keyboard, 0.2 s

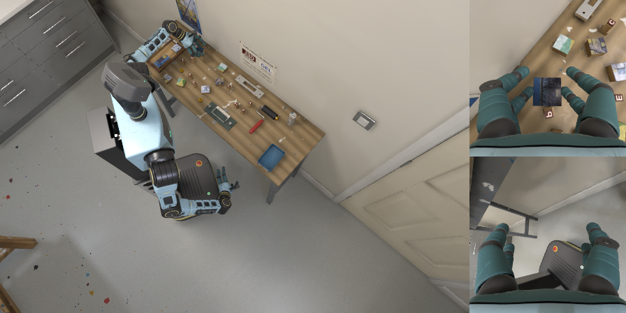R -124 1632 425, 6 54 84, 55 69 -48, 112, tips 19 -66 131, 19 66 131, -19 66 131, -19 -66 131. L -269 1394 1128, 62 78 -7, -11 0 -99, 54, tips 19 35 131, 19 -35 131, -19 -30 132, -19 29 131. Base. Camera 2324, -5 95 32, 100 5 0

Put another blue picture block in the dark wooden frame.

L> a17 w2 q8
